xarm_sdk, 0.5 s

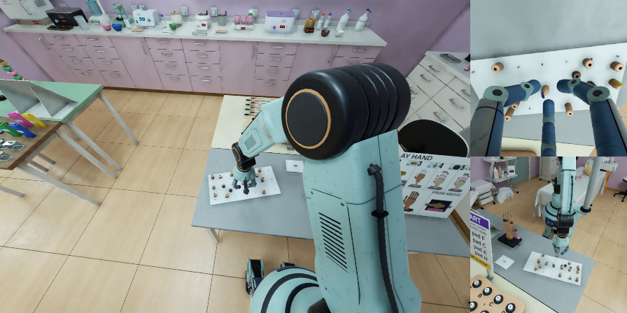R 377 207 98, -1 -1 -100, 38 93 -1, 27, tips 0 -21 146, 19 11 146, -18 11 147. Base. Camera 46 216 763, 59 5 -81, 9 -100 0
arm.set_servo_cartesian([377.0, 207.0, 98.3, -179.3, -0.2, 157.9])
arm.set_gripper_position(161)
arm.move_thumb(0.0, -21.3, 146.2)
arm.move_index(18.7, 10.9, 146.4)
arm.move_middle(-18.5, 10.8, 146.6)
base.move(0.0, 0.0, 0.0)

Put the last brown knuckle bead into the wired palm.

arm.set_servo_cartesian([376.9, 266.7, 64.5, -180.0, -0.1, 158.8])
arm.set_gripper_position(160)
arm.move_thumb(0.0, -21.4, 146.2)
arm.move_index(18.8, 11.0, 146.4)
arm.move_middle(-18.0, 10.4, 146.5)
base.move(0.0, 0.1, 0.0)
